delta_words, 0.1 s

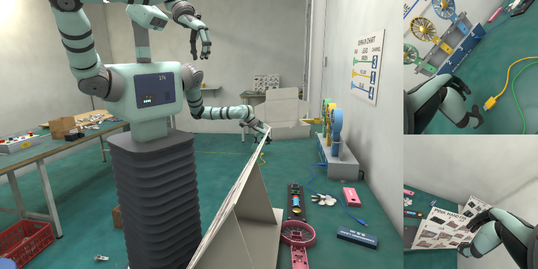R -3 -29 730, -1 100 0, 55 0 -84, 35, tips 12 15 104, 18 63 106, 4 63 105. L 298 432 1263, 0 100 0, -92 0 39, 16, tips 14 -19 90, 14 -60 92, 6 -37 62. Base. Camera 485, -2 27 96, 100 7 0

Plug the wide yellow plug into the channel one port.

R right 0 close 1t500500500i500500500 L down 5 near 2 tipaway 0 open 1t500501500i500500500m500500500 B500500500
